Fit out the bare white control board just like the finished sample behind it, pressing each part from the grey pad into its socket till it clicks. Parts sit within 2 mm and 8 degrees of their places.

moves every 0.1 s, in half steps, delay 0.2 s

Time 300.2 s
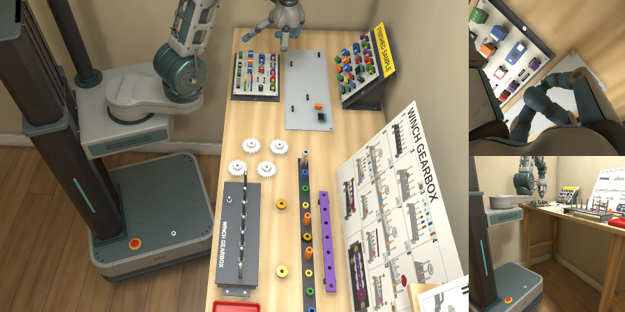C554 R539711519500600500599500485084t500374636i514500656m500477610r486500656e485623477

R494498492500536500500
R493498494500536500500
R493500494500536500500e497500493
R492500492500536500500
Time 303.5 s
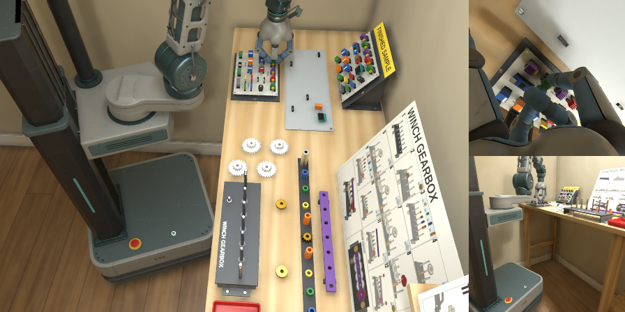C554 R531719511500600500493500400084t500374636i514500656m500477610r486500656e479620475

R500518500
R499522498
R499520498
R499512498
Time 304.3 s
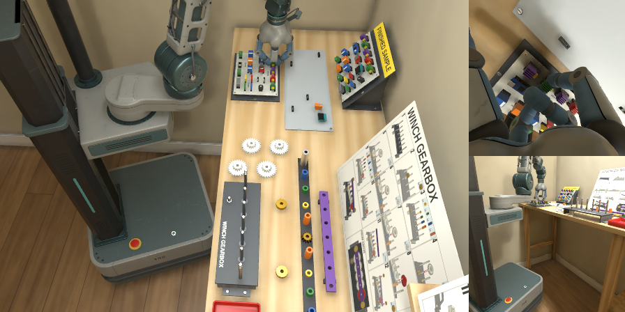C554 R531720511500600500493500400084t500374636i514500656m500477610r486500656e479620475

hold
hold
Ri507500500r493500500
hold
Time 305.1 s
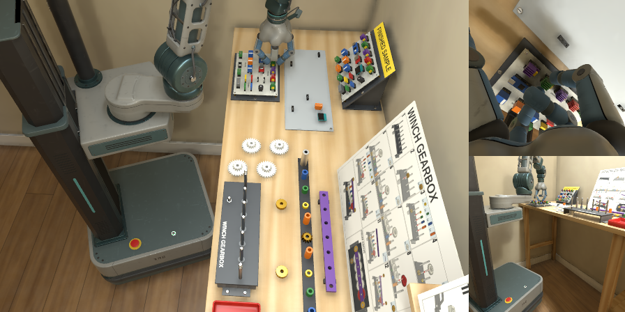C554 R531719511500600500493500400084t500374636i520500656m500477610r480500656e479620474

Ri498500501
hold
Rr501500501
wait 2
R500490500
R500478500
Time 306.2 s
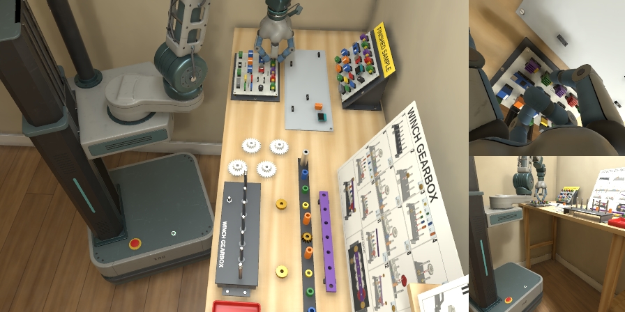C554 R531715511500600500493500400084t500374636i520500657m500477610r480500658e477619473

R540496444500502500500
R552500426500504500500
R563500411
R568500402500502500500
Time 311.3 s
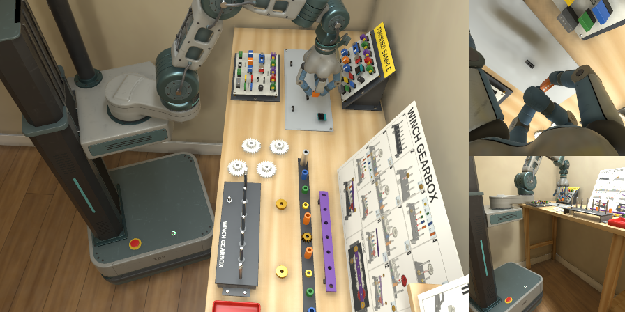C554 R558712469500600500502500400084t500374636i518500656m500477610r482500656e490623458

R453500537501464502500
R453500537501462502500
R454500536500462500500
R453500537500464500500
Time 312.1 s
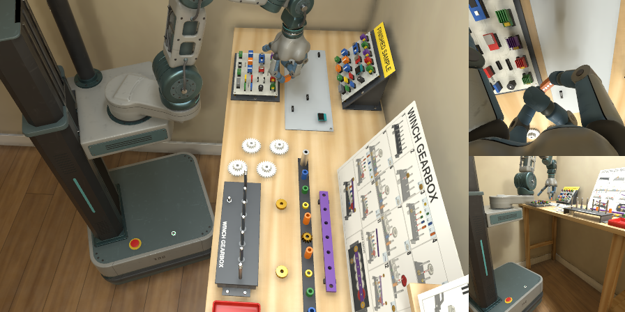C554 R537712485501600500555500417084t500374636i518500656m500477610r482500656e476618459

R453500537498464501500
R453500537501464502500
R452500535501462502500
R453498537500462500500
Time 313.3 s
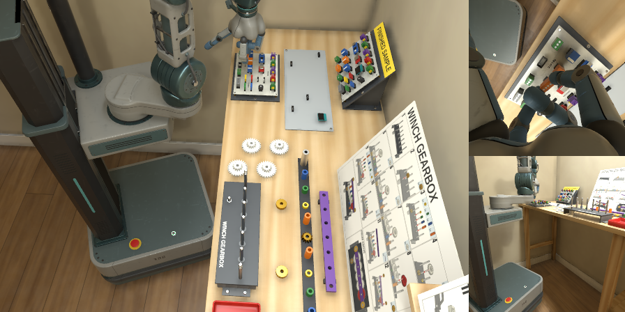C554 R507712509500600500599500485084t500374636i518500656m500477610r482500656e464617459

R492520506
R498522501501498502500
R500520500501500502500
hold
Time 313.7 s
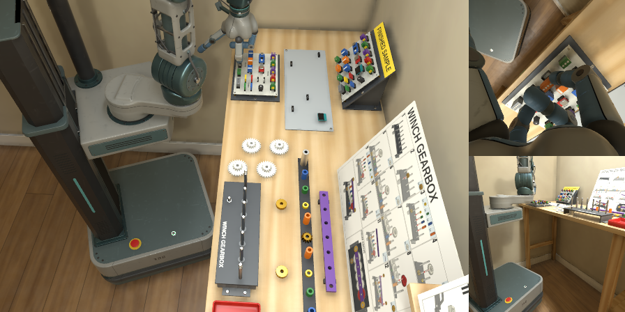C554 R504715511500600500600500493084t500374636i518500656m500477610r482500656e465617461

hold
hold
hold
R502502499
R501504497
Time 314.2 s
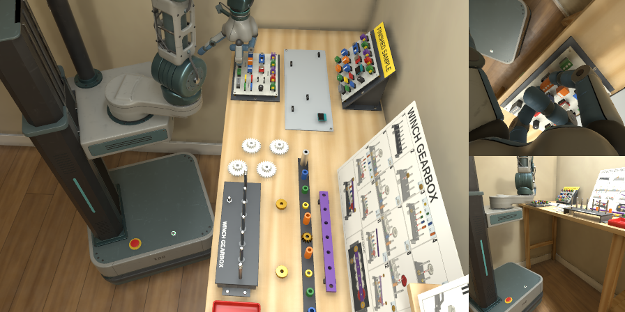C554 R504717511500600500600500493084t500374636i518500656m500477610r482500656e465617461

hold
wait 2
R500502500
R500506500
R500512500
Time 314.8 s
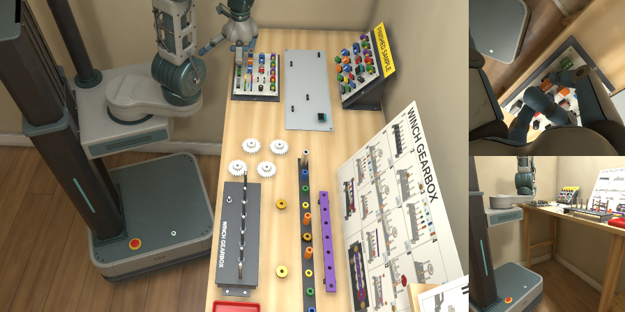C554 R504717511500600500600500493084t500374636i518500656m500477610r482500656e465617461

R500516500
R500516500
R500512500
R500514500
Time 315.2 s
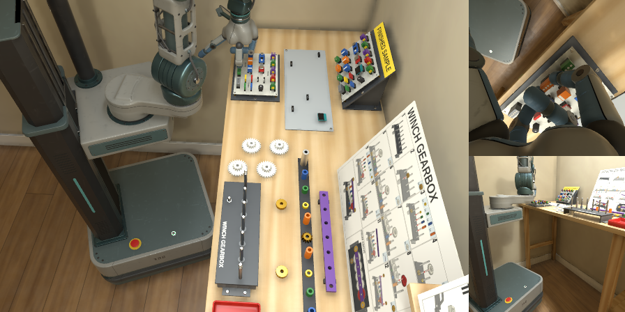C554 R504720511500600500600500493084t500374636i518500656m500477610r482500656e466617462

R500516500
hold
hold
R499504498
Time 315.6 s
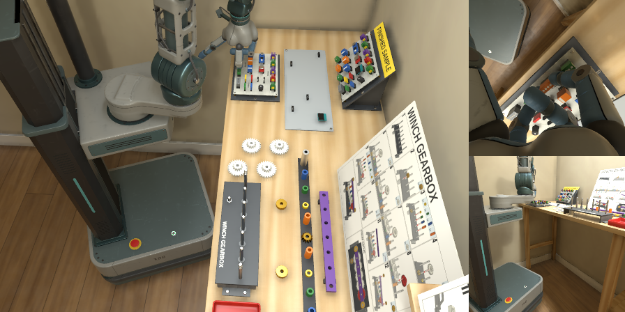C554 R504721511500600500600500493084t500374636i517500655m500477610r482500656e467617463

R499496498
hold
hold
Ri506500500r494500500
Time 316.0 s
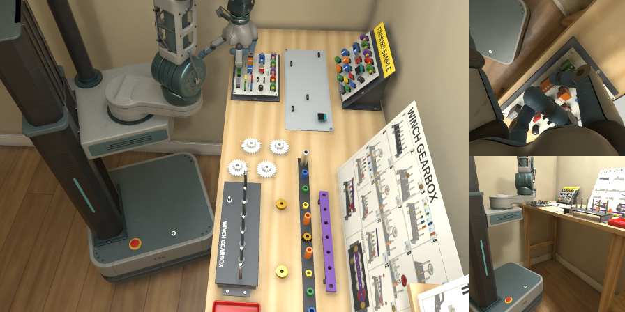C554 R504720511500600500600500493084t500374636i518500655m500477610r482500656e466617462

Ri507500499r493500499
hold
Ri507500500r493500500
Ri507500501r491500502
Ri507500503r490500504
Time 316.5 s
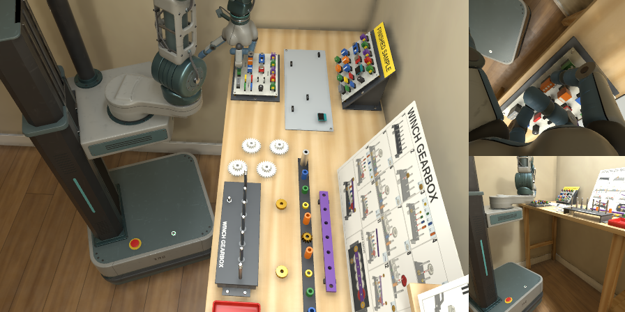C554 R504720511500600500600500493084t500374636i522500653m500477610r479500653e466617462

Ri504500503r492500504
R500500500i500500503r496500504
Ri498500502r498500503
Ri497500502r499500503
Ri498500502
Ri501500500r497500502
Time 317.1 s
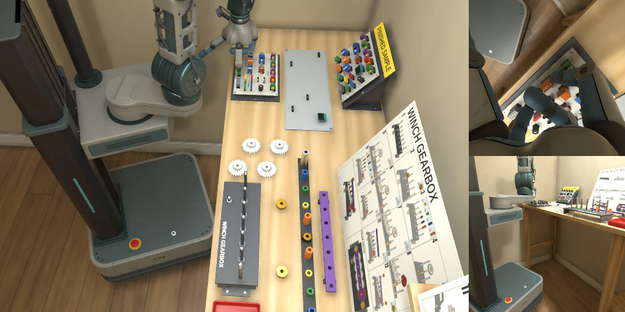C554 R504720511500600500600500493084t500374636i521500655m500477610r478500656e466617462

R502500499r496500502
R502490499r495500501
R502478499r494500500
R499466498r496500499
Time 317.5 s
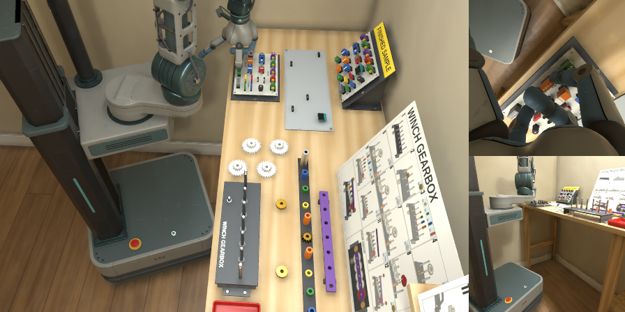C554 R504719511500600500600500493084t500374636i521500656m500477610r477500657e466617462

R503462497i501500501r501500500
R516474487r503500500
R530488474r504500501
R547498457i500500501
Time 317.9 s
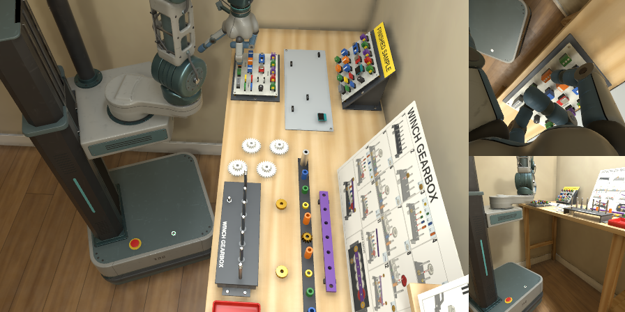C554 R505712510500600500600500493084t500374636i522500656m500477610r475500657e464617459

R564500441
R578500428
R586500421
R594500413
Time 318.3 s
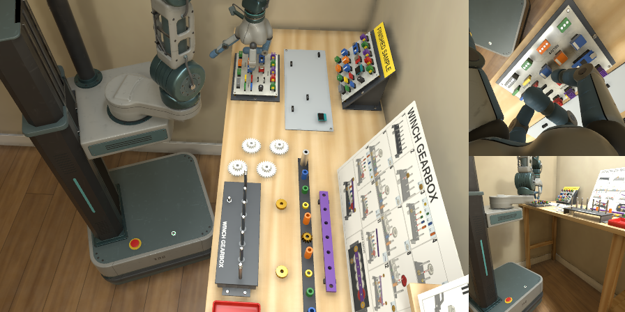C554 R518712498499600500600501493084t500374636i523500657m500477610r478500657e467617457

R598500407499498498500
R600500406
R599500409
R594502413
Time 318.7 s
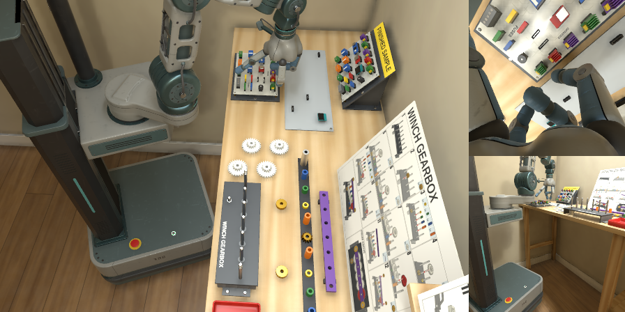C554 R539712478499600500600501494084t500374636i522500657m500477610r478500657e477619455

R588502420
R576502432
R563506443
R544510460
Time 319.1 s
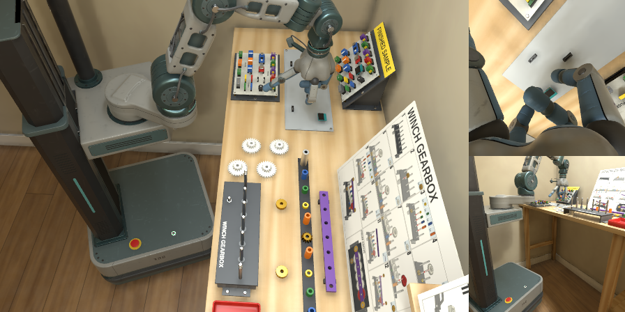C554 R558712460499600501600501494084t500374636i522500657m500477610r478500657e490625451

R529512475
R513508490
R504504498
hold
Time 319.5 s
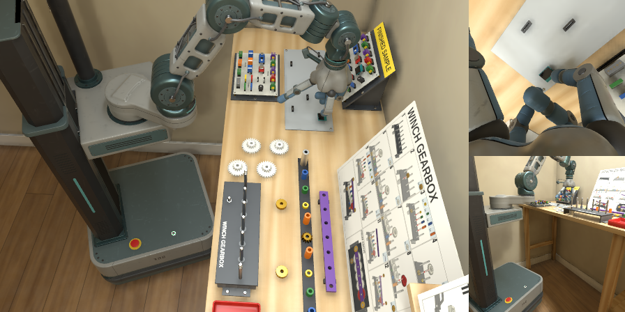C554 R565714454499600500600501494084t500374636i522500657m500477610r478500657e496628449

hold
hold
hold
Ri502500500r498500500
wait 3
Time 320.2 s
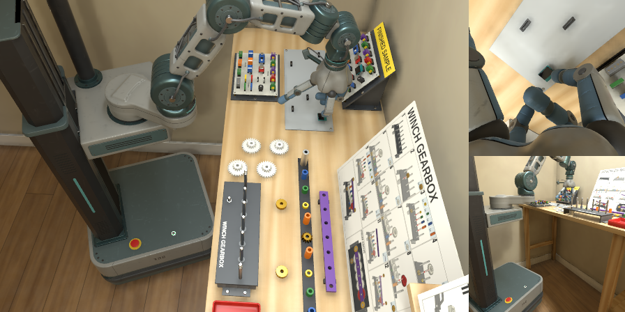C554 R565715454500600500600500494084t500374636i524500657m500477610r476500658e496628449

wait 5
R502510499
R503522501e506508493
R501530502
R500532500500498500500
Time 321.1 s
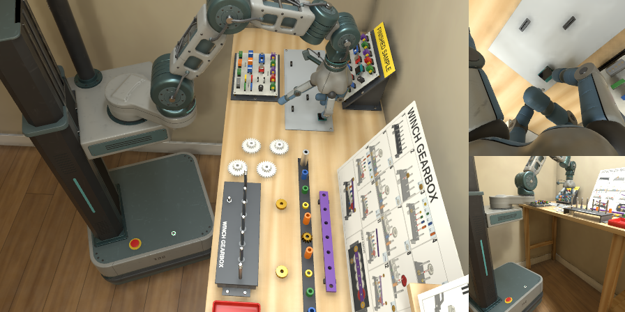C554 R565717454500600500600500494084t500374636i524500657m500477610r476500658e497629449

R501526502
R500518500
R499508498
hold
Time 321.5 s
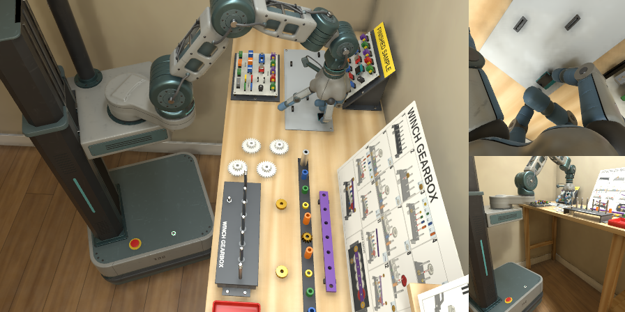C554 R565722454500600500600500495084t500374636i524500657m500477610r476500658e499630449

hold
Ri493500501r507500501
Ri485500493r515500493
Ri485500493r515500493
Ri485500493r515500493
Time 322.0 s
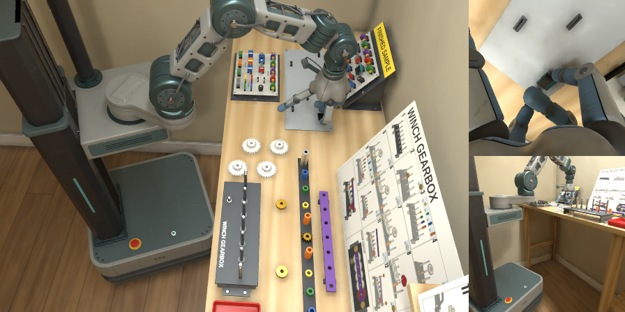C554 R565723454500600500600500495084t500374636i522500658m500477610r479500658e499630448

Ri486500492r514500492
Ri486500492r514500492
Ri486500491r514500491
hold
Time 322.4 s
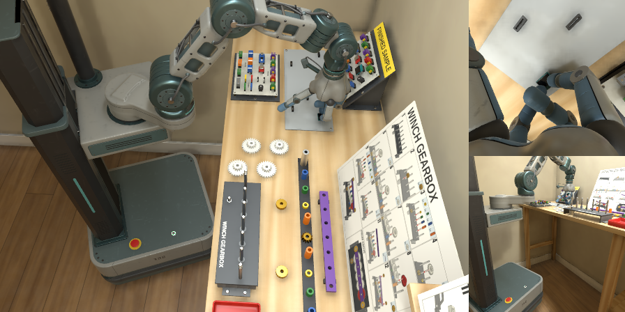C554 R565722454500600500600500495084t500374636i514500654m500477610r487500654e498630448

hold
R501492502
R500480500
R500466500
R496458502
R488460512
R475466523
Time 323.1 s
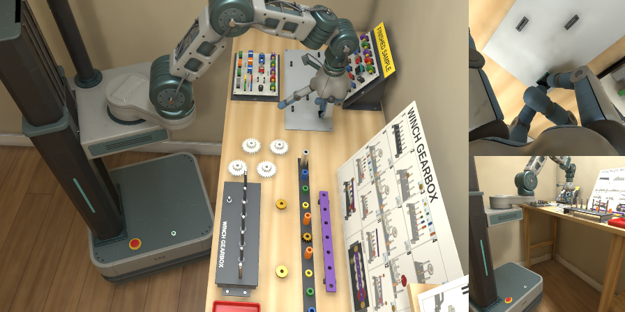C554 R565717454500600500600500495084t500374636i514500654m500477610r487500654e496629449

R459478537
R444490547
R433496558500502500500
R427498565
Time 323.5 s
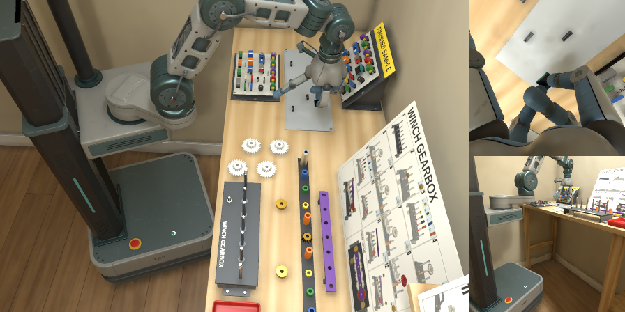C554 R558711460500600500600500495084t500374636i514500654m500477610r487500654e488624451

R424498568
R424500566
R424500566
R426500566
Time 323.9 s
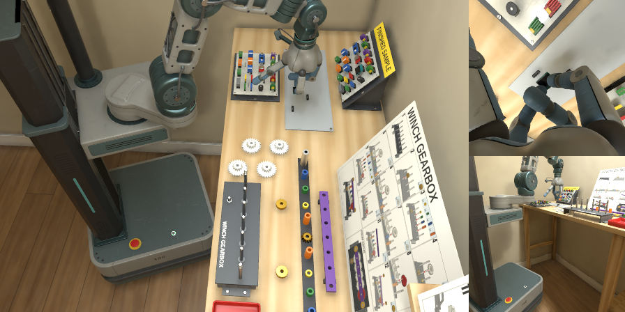C554 R543711474501600500600499494084t500374636i514500654m500477610r487500654e476619454

R430500562
R438502554502502504500
R452504542
R468508528501500502500
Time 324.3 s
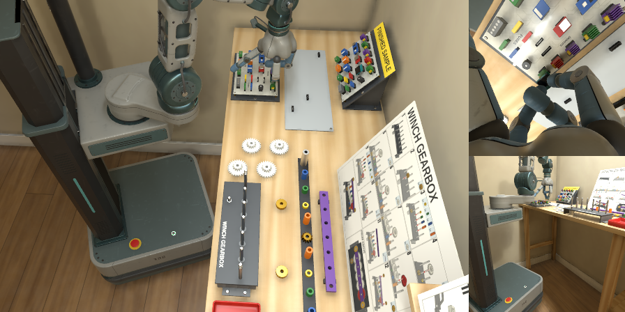C554 R527711488501600500600499493084t500374636i514500654m500477610r487500654e468617455

R484516513
R495522504e510504498
R500522500
R500516500
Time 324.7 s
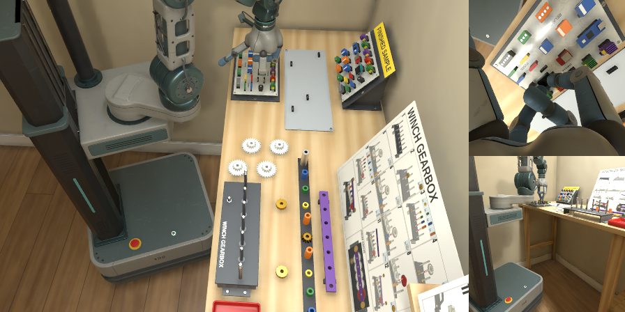C554 R521714493500600500600500493084t500374636i514500654m500477610r487500654e468617456

R500508500
R500504500
hold
hold
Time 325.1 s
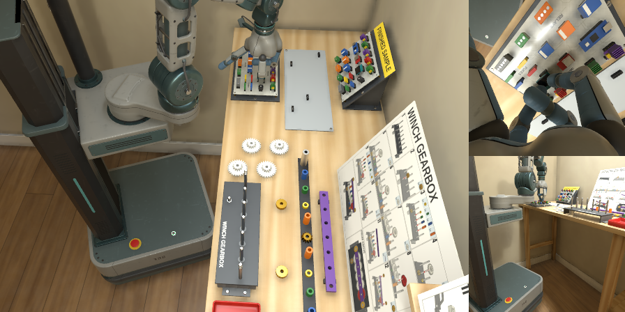C554 R521717493500600500600500493084t500374636i514500654m500477610r487500654e469617456

hold
R499500498
hold
hold
hold
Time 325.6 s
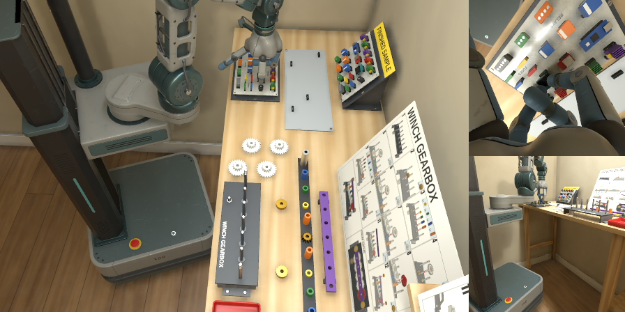C554 R521717493500600500600500493084t500374636i514500654m500477610r487500654e469617456

R502504499
R502508499
R500512500
R500514500
R500516500
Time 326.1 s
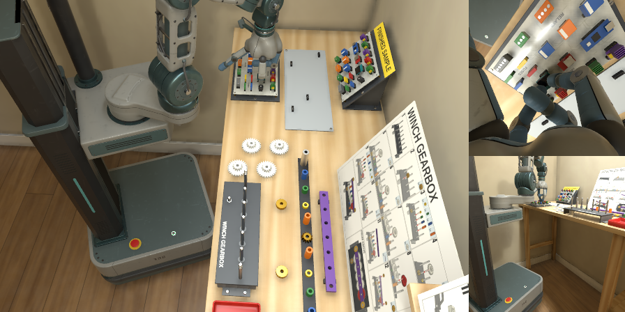C554 R521718493500600500600500493084t500374636i514500654m500477610r486500654e469617457

R500520500
R500520500
R499516498
R500516500
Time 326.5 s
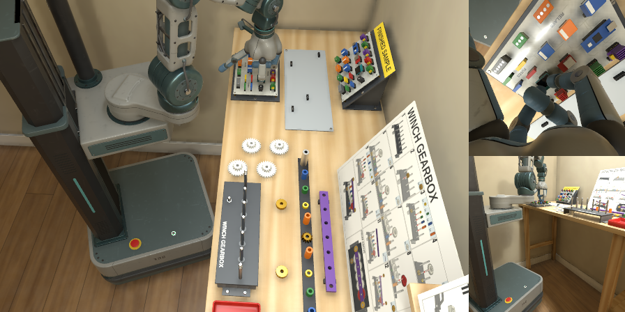C554 R521719493500600500600500493084t500374636i513500653m500477610r486500654e470618457

R500514500
R500508500
R500502500
R500500500
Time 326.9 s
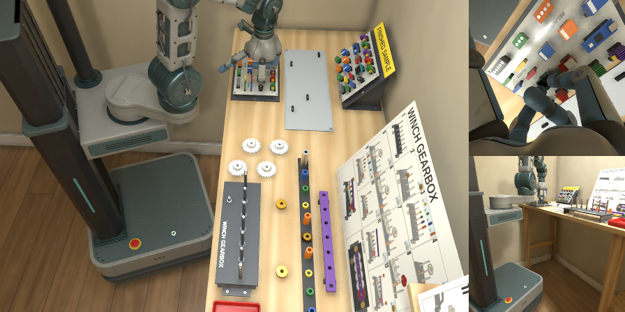C554 R521719493500600500600500493084t500374636i514500653m500477610r486500653e470618457

hold
R500500500
hold
Ri505500499r495500499
Ri507500499r493500499
hold
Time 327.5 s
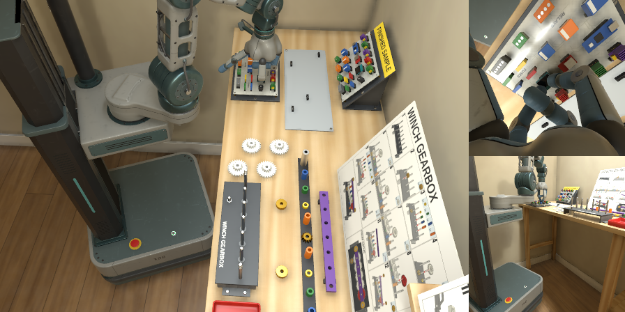C554 R521719493500600500600500493084t500374636i514500653m500477610r486500653e470618457

Ri508500501r492500501
Ri507500503r493500503
Ri503500503r496500503
Ri500500503r499500503
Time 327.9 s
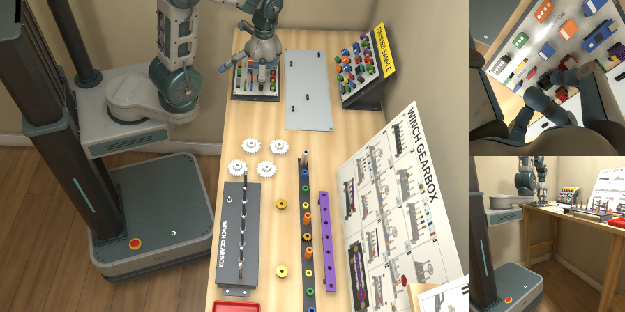C554 R521719493500600500600500493084t500374636i523500653m500477610r478500653e470618457

Ri499500502r500500502
Ri500500502r500500502
hold
hold
hold
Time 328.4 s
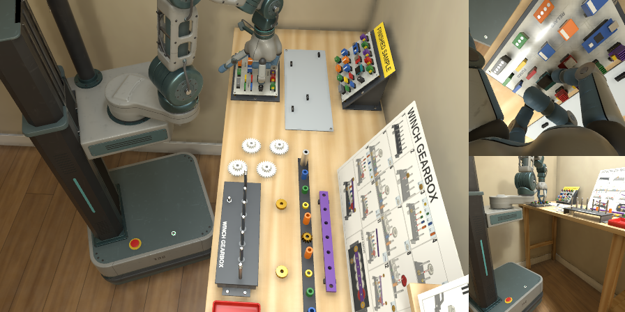C554 R521719493500600500600500493084t500374636i524500657m500477610r476500657e470618457

R500488500
R500472500
R502450504
R505434511500502500500
R514422533500508500500
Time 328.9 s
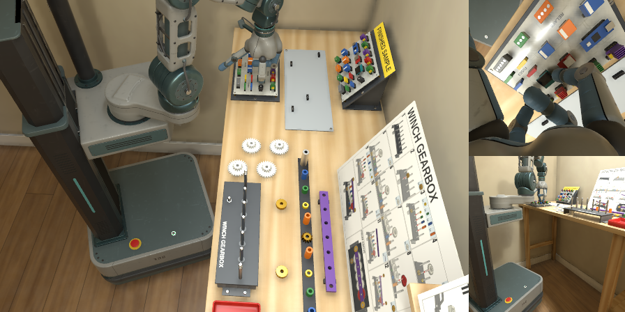C554 R521715493500600500600500493084t500374636i524500657m500477610r476500657e467617456

R522418558498514501500
R532424582498518501500
R537432595500520500500
R538450597500522500500
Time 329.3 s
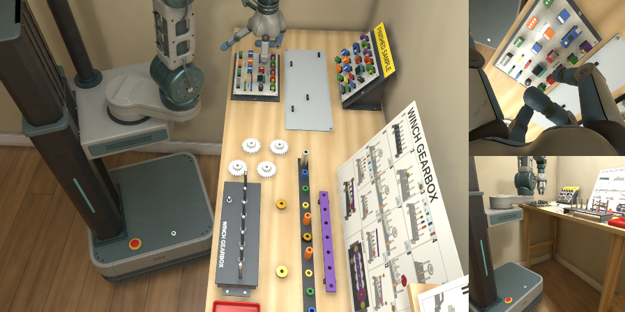C554 R524698502500600500599500486084t500374636i524500657m500477610r476500657e469617461

R535468589500520500500
R527486571500516500500
R520498548500512500500
R510502524
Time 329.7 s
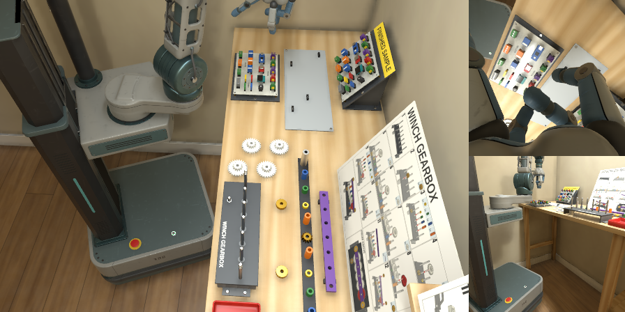C554 R532688521500600500596500471084t500374636i524500657m500477610r476500657e478620476

hold
R500500500
hold
Rt500517512i521500502m500515521r479500502
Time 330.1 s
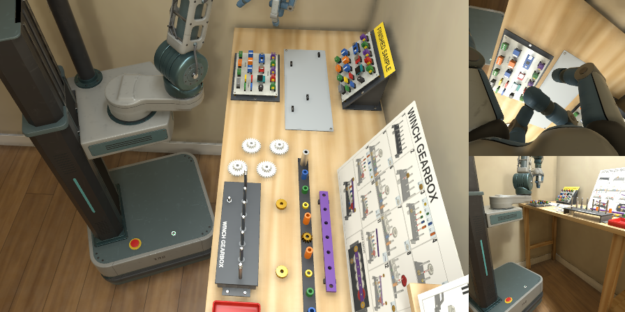C554 R534688526500600500595500467084t500374636i524500657m500477610r476500657e479620479

Rt500547522i544500502m500566548r456500502
Rt500530518i555500502m500604547r446500502
Rt500513508i548500499m500600528r452500499
Rt500498502i530500498m500560506
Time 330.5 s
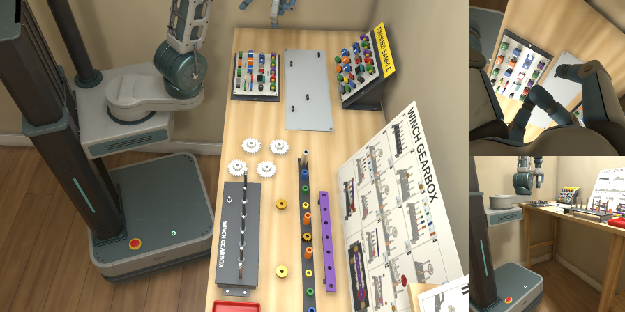C554 R534688526500600500595500468084t500403653i550500660m500506643r450500660e479620479

Ri516500497m500527496r484500497
Ri510500498m500513496r490500498
Ri506500498
Rm500506498
